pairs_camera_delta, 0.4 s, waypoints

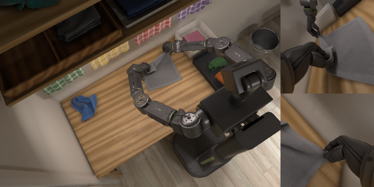R 191 -313 1655, 6 31 95, -63 -72 28, 0, tips 13 37 102, 19 50 106, 3 48 105, -11 47 102, -23 48 92. L 52 -156 1606, 14 31 94, -64 75 -15, 1, tips 13 -30 106, 17 -44 106, 4 -44 105, -11 -44 102, -23 -44 92. Base. Camera 2288, -10 -36 -93

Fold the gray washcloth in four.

R: position x=-2 y=-3 z=+4 grip=+21 thumb thumb_x=-1 thumb_y=-16 thumb_z=+2 index index_x=-1 index_y=+7 index_z=-1 middle middle_x=+1 middle_y=+9 middle_z=+1 ring ring_x=+0 ring_y=+10 ring_z=+0 little little_x=+0 little_y=+10 little_z=+0 | L: position x=+1 y=+1 z=+2 grip=+10 thumb thumb_x=+0 thumb_y=+3 thumb_z=-2 index index_x=+1 index_y=-10 index_z=-1 middle middle_x=+0 middle_y=-8 middle_z=+0 ring ring_x=+0 ring_y=-9 ring_z=+0 little little_x=+0 little_y=-8 little_z=+0
